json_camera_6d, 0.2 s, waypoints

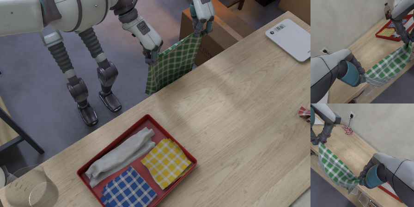R -20 -171 993, 0 50 87, 72 61 -35, 0, tips 19 52 153, 30 63 155, 7 62 153. L 168 -284 1058, 0 50 87, -44 -78 45, 0, tips 20 -49 153, 30 -63 155, 5 -60 153. Base. Camera 1790, 0 -50 -87
{"right": {"position": [-0.020, -0.171, 0.993], "rotation": [0.697, -0.621, 0.359, 0.717, 0.605, -0.346], "gripper": 0.000, "thumb": [0.019, 0.052, 0.153], "index": [0.030, 0.063, 0.155], "middle": [0.007, 0.062, 0.153]}, "left": {"position": [0.168, -0.284, 1.058], "rotation": [-0.899, 0.381, -0.217, -0.438, -0.777, 0.452], "gripper": 0.000, "thumb": [0.020, -0.049, 0.153], "index": [0.030, -0.063, 0.155], "middle": [0.005, -0.060, 0.153]}, "base": [0.000, 0.000, 0.000]}

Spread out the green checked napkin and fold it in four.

{"right": {"position": [-0.019, -0.151, 1.024], "rotation": [0.697, -0.623, 0.355, 0.717, 0.614, -0.330], "gripper": 0.000, "thumb": [0.026, 0.087, 0.137], "index": [0.028, 0.039, 0.144], "middle": [0.007, 0.053, 0.149]}, "left": {"position": [0.169, -0.264, 1.087], "rotation": [-0.899, 0.379, -0.221, -0.438, -0.782, 0.442], "gripper": 0.000, "thumb": [0.026, -0.084, 0.137], "index": [0.028, -0.038, 0.143], "middle": [0.007, -0.051, 0.148]}, "base": [0.000, 0.000, 0.000]}
